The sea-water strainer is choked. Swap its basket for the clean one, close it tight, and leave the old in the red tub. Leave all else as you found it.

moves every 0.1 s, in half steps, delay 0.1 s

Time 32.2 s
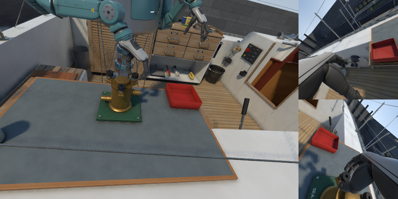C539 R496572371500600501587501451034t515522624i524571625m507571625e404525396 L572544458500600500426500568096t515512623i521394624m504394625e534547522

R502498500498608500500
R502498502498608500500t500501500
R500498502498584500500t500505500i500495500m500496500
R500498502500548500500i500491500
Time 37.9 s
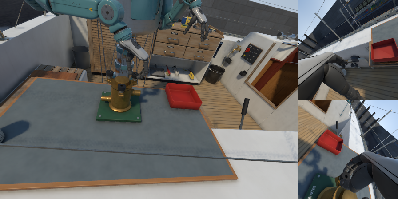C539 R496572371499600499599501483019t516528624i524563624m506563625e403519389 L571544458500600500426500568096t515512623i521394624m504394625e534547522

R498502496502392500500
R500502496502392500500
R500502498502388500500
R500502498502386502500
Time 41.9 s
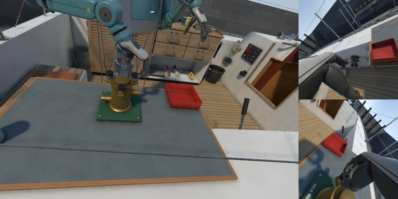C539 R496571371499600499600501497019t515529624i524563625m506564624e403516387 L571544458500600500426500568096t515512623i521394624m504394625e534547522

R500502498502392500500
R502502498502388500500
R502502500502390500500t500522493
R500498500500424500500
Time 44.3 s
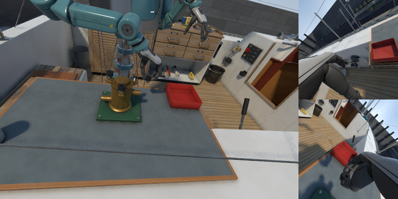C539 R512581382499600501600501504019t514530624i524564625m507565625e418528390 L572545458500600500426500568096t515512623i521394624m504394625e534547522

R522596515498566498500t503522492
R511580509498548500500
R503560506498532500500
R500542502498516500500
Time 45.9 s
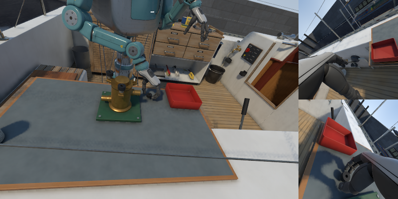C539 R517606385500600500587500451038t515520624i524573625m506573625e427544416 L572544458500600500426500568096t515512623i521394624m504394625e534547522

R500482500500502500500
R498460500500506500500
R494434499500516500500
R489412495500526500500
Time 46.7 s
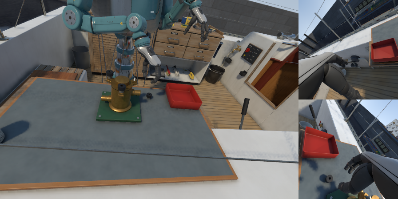C539 R511578383500600500570500428038t515520624i524574625m506573625e425544420 L572544458500600500426500568096t515512623i521394624m504394625e534547522

R415434468500566500500
R405450464500574502500e500504532
R398468460500572502500
R396480461500566502500
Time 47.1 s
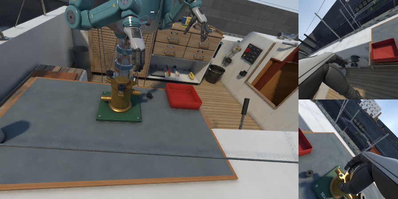C539 R492565376500600500528500404038t515520624i524574625m506573625e424545427 L572544458500600500426500568096t515512623i521394624m504394625e534547522

R405490466500554502500
R420498472500544502500
R447506478498530502500
R470510488498516502500
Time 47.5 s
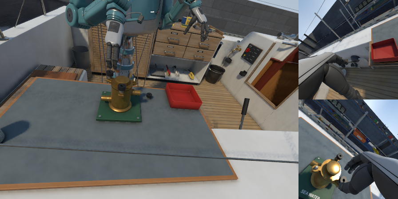C539 R473563369500600500490500400038t515520624i524574625m506573625e422545432 L572544458500600500426500568096t515512623i521394624m504394625e534547522

R487508496
R496504499500502500500
R500500500
hold
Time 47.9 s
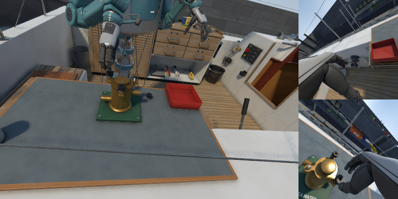C539 R471564368500600500486500401038t515520624i524574625m506573625e421545434 L572544458500600500426500568096t515512623i521394624m504394625e534547522

R502502500e493498495
R502518500e483494492
R500534500t500503500i500497500m500498501e480494500
R498536500t500509500i500492500m500493501
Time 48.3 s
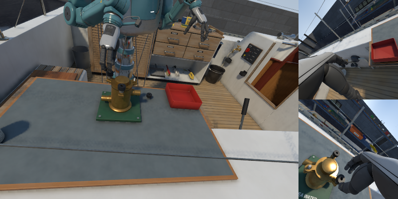C539 R471567368500600500486500401038t515520624i524573625m506573625e420544433 L572544458500600500426500568096t515512623i521394624m504394625e534547522

R500530500t500503500i500497500m500498500
R500518500t500507499i499497500m500497499
R500508500t500501500i500498500m500497500
R500502500t500503500i500495500m500495500
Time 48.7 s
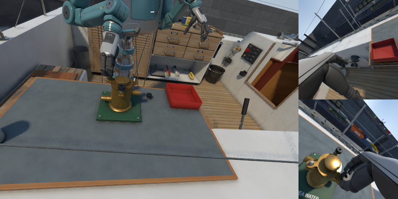C539 R471572368500600500486500401026t515527624i524568625m506568625e418544435 L572544458500600500426500568096t515512623i521394624m504394625e534547522

Rt500498500i500495500m500495500
Rt500504499i500498499m500499499
Rt501513497i499495498m500496498
Rt502522493i499492497m500492496
Rt502522493i498491497m499491496
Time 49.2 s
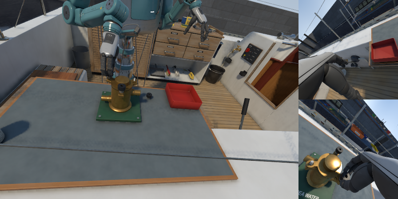C539 R471572368500600500486500401021t515528624i524565625m506565625e418544435 L572544458500600500426500568096t515512623i521394624m504394625e534547522

R500500498500492500500t502522493i498489497m499490496
R500500498500454500500t502518494i499491497m499492497
R500500498500412500500t502514496i499493498m500494498
R500500498500390500500t502517495i499492498m500494498e366416428
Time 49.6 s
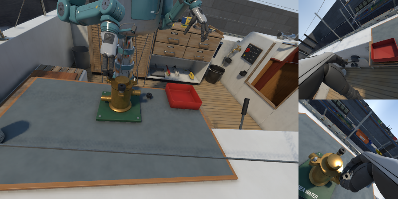C539 R471572368499600500508500400020t515529624i524564625m506564624e413542434 L572545458500600500426500568096t515512623i521394624m504394625e534547522

R500500500500386500500t502519494i499491498m500493498
R500502500502384500500t501522493i499489497m500492497
R500502500502388500500
R500500500502402498500t500522493i498489497m500491497
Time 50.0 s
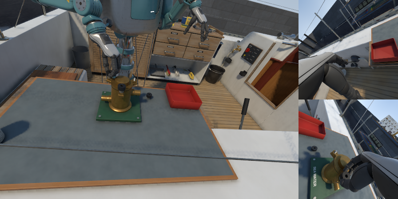C539 R471572368499600500580501440019t516530624i524564625m506563624e387521415 L572544458500600500426500568096t515512623i521394624m504394625e534547522

R500502502502416498500
R502502502502422500500e533372377
R500502500500428502500e548402401
R498502496500434502500e534472453
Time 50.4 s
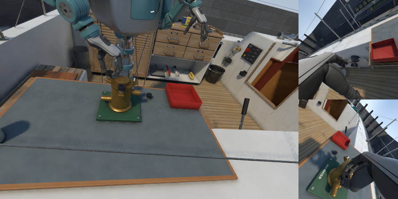C539 R471572368500600500600500498019t515529624i524563625m505563625e386492387 L571544458500600500426500568096t515512623i521394624m504394625e534547522

R498502498500434500500
R500502500502424500500
R500502500502408500500
R502502502502396500500t499520493
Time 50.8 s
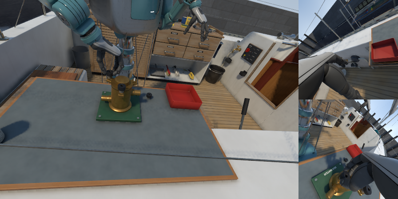C539 R471572368500600500588501548018t517530624i524564625m505563625e392493382 L572544458500600500426500568096t515512623i521394624m504394625e534547522

R502502502500390500500
R502502502500406502500t499511497i499494498m500495498
R502502502500444502500t500501500i500499500m500499500
R500502502500484502500t500499500i500501500m500501500
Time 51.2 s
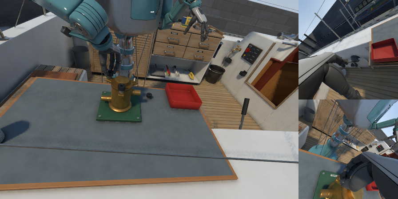C539 R471572368500600500537500593019t517529624i524564625m505563625e406507378 L572544458500600500426500568096t515512623i521394624m504394625e534547522

R500500502500514502500t500499500i500502500m500502500
R500502502500544500500t499499500i500502500m500503500
R500502500500576500500t500499500i500503500m500503500
R498500500500596500500t499495500i500505500m500505500
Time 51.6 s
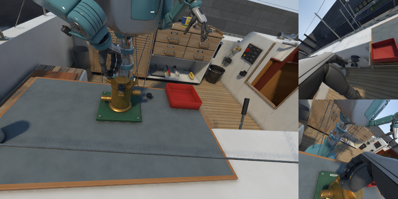C539 R471572368500600500554500584025t516526625i524567626m505566625e404507379 L572545458500600500426500568096t515512623i521394624m504394625e534547522

R498500500500602500500m501505500
R500500500498596500500t499497500i499503500
R500500500498580498500
R502498502500566498500e491436489
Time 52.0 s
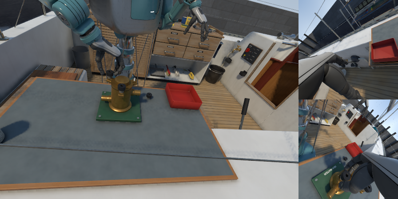C539 R470572368498600500596502529034t516522624i524571626m506571625e392492382 L572544458500600500426500568096t515512623i521394624m504394625e534547522

R504498503502560498500e478498521
R504500503502564498500e455574574
R500500500500570498500
R500500498498572500500
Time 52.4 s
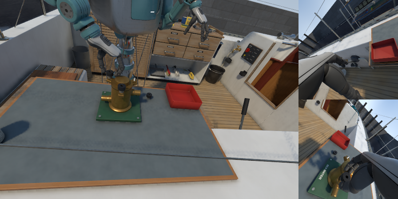C539 R471572369500600501598500482034t515522625i523571626m506571625e386491387 L572544458500600500426500568096t515512623i521394624m504394625e534547522

R500500496498584500500
R502500498498598500500
R500500498498606500500
R502498500498606500500
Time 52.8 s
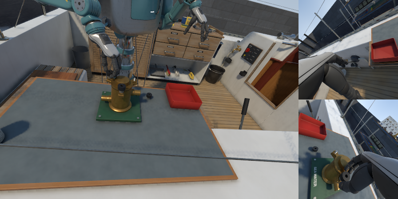C539 R471572368500600500567500426034t515522625i523571626m506571625e386518413 L572544458500600500426500568096t515512623i521394624m504394625e534547522

R502500500498606500500
R502500502500604502500t500503500i500498500m500499500
R502500502500576502500t500506500i500494500m500496500
R504500501500542502500t500506500
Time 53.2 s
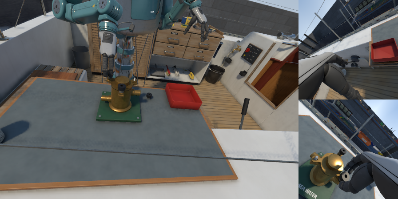C539 R471572368501600500498500400032t515524625i523570626m506571625e409540432 L572544458500600500426500568096t515512623i521394624m504394625e534547522

R502502500500516502500t500505500i500494500m500495500
Rt500504500i500496500m500496500
Rt499500500i500499500m500495500
Rt500507498i500496499m500498499
R500500500500500500500t501516495i499492497m500494497
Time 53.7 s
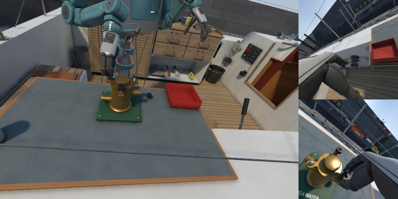C539 R471572368500600500486500401022t515528625i524564626m506565626e417544434 L572544458500600500426500568096t515512623i521394624m504394625e534547522

Rt502519494i499491497m500493497
R500500500500482500500t501516495m500494498
R500502498500440500500t501517495i499491498m500493498e418464472
R498502498500404500500m499492497
R498502498500388500500t502520494i498490497m499492497
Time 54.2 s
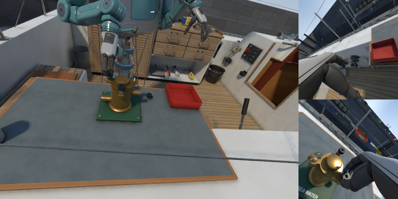C539 R471572368499600500505500400020t515529624i524563625m507565625e410540431 L572544458500600500426500568096t515512623i521394624m504394625e534547522

R500502500500386500500t502522492i498489496m499491496
R500502500502386500500t502523492
R498502500502392500500
R500502500502406498500
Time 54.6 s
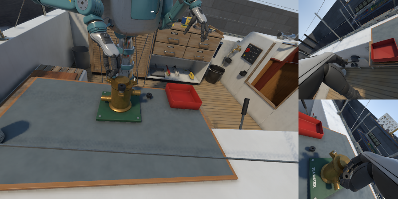C539 R471572368499600500577501436019t516530624i524563625m505564624e386518412 L572544458500600500426500568096t515512623i521394624m504394625e534547522

R500502500502420500500
R500502500502428500500e542374382
R500502498500434500500e544420420
R498502496500438502500e525496473
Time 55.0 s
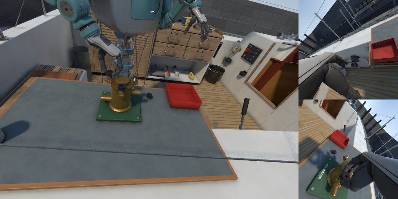C539 R471572368500600500600500494019t516530624i524563625m505564624e387489385 L571544458500600500426500568096t515512623i521394624m504394625e534547522

R498502498500436500500e511554507
R500502500502424500500
R500502500502410500500
R502502502502398500500
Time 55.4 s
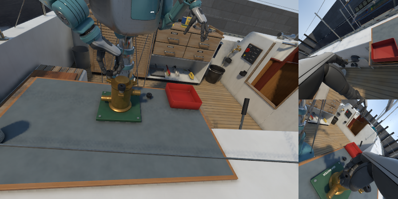C539 R471572368500600500591501541018t516530624i525563625m505564624e392494382 L572544458500600500426500568096t515512623i521394624m504394625e534547522

R502502502500390500500
R502502502500406502500t500513496i498493498m500495498
R502502502500444502500t500501500i500499500m500499500
R500500502500484502500t500499500i500501500m500501500
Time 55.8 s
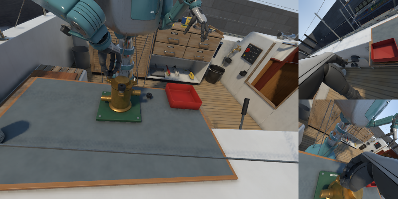C539 R471572368500600500540500591019t516530624i524563625m505564624e406508378 L572544458500600500426500568096t515512623i521394624m504394625e534547522

R500500500500516500500t500499500i500502500m500502500
R500502500500544500500t500499500i500502500m500503500
R500502502500576500500t500499500i500503500m500503500
R498500502500598500500t499495500i500505500m500504501
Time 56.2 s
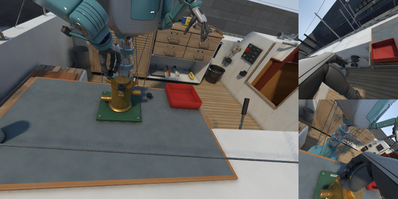C539 R471572368500600500547500588024t517527624i524566625m505567624e404507379 L572544458500600500426500568096t515512623i521394624m504394625e534547522

R498500500500604500500t499494500m501503501
R500500498498598500500t499496500
R500500498498584498500t499499500m501501500
R502498504500572498500e479456507
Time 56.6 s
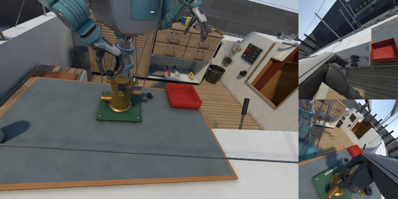C539 R470572368498600500594502535033t516522624i524570625m506570625e391492382 L572544458500600500426500568096t515512623i521394624m504394625e534547522

R505500505502568498500m500501500e467528544
R502500502500572498500i499501500
R500500498498578498500
R500498496498586500500
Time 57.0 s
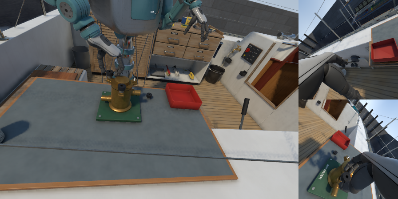C539 R471572369499600501599501483034t515522624i524571625m506571625e385494390 L572545458500600500426500568096t515512623i521394624m504394625e534547522

R500500498500598500500
R502500498498604500500
R502500498498606500500
R502498500498608500500
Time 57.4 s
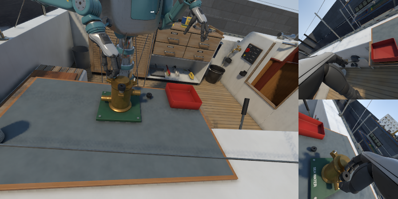C539 R471572368500600500565500424034t515522624i523572625m506571625e388523417 L572544458500600500426500568096t515512623i521394624m504394625e534547522

R502500502500606500500
R504500501500586500500t500506500i500495500m500495500
R504500501500552502500
R502502502500522502500t500505500i500495500m500495500
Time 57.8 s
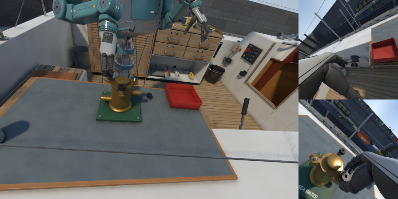C539 R471572368501600500496500400032t515523625i523571625m506570625e412542433 L572544458500600500426500568096t515512623i521394624m504394625e534547522

R500502500500506502500t500505500i500495500m500495500
R500500500t500502500i500499500m500499500
Rt501511497i500496498m500496498
Rt502519493i499492497m500492496
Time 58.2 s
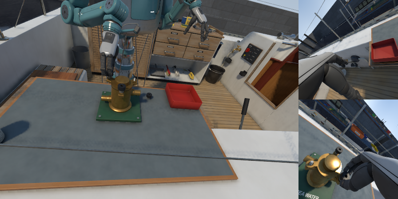C539 R471572368500600500486500401023t515528625i524566626m506565626e417543434 L572544458500600500426500568096t515512623i521394624m504394625e534547522

R500502498500476500500t502522492i499489497m499490496
R500500498500430500500e409458467
R500500498500398500500t502522493i498489497m500490497
R500500498500386500500
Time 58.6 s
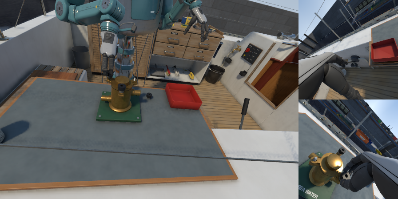C539 R471572368499600500509500400019t516530624i524565625m506564624e408540431 L572545458500600500426500568096t515512623i521394624m504394625e534547522

R500500500500386500500m500492497e388378395
R500502500502386500500
R500502500502394500500
R500502502502410498500
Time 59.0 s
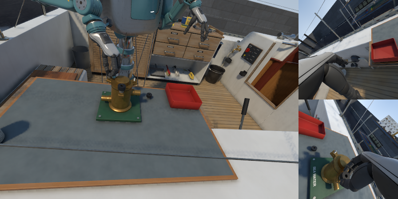C539 R471572368499600500580501440019t516530624i523565625m506563625e385515409 L572544458500600500426500568096t515512623i521394624m504394625e534547522

R500502502502422500500e521366378
R500502502502428500500e545382392
R500502500502434502500e542438432
R498502498500438502500e522510481
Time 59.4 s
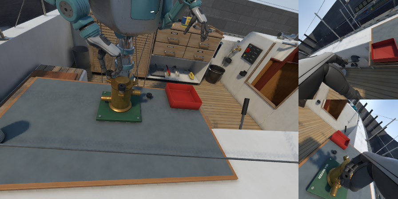C539 R471572368500600500600500496019t516529624i523565625m506563625e388487384 L572544458500600500426500568096t515512623i521394624m504394625e534547522

R498502500500436500500
R498502502502422500500
R500502502502406500500t499521492
R500502502502396500500
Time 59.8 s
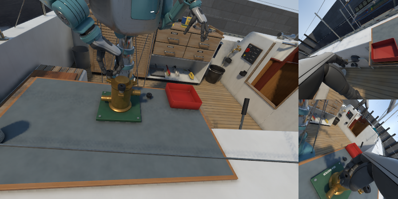C539 R471572368500600499590501544019t517530624i523565625m506564625e392494382 L572544458500600500426500568096t515512623i521394624m504394625e534547522

R500502502502390502500t499520493
R502502502500412502500t500510498i499495499m500496499
R500502502500454502500t501500500i500501500m500499500
R500502502500494502500t501499500i500501500m500501500
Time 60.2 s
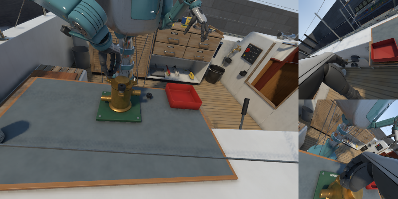C539 R471572368500600500538500593020t515530624i523565625m506564625e406508378 L572545458500600500426500568096t515512623i521394624m504394625e534547522

R500502502500520502500t500499500i500502500m500502500
R498502502500552500500t500499500i500502500m500503500
R498500500500582500500t500498500i500504500m500504500
R498500500500600500500t500495500m500505500
